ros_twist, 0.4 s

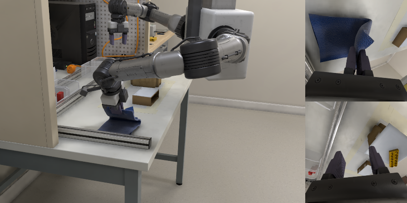R 362 -357 216, 0 0 -100, -99 -17 0, 54. L 466 222 79, -24 -39 -89, -46 -76 46, 7. Base. Camera 650 1328 521, -26 -90 -34, -96 26 3

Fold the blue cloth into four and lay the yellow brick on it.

right_twist: {linear: {x: 0.000, y: 0.000, z: 0.000}, angular: {x: 0.00, y: 0.00, z: 0.00}}
right_gripper: {position: 0.054}
left_twist: {linear: {x: 0.041, y: 0.071, z: -0.064}, angular: {x: -0.31, y: 0.18, z: 0.00}}
left_gripper: {position: 0.000}
cmd_vel: {linear: {x: 0.000, y: 0.000}, angular: {z: 0.000}}
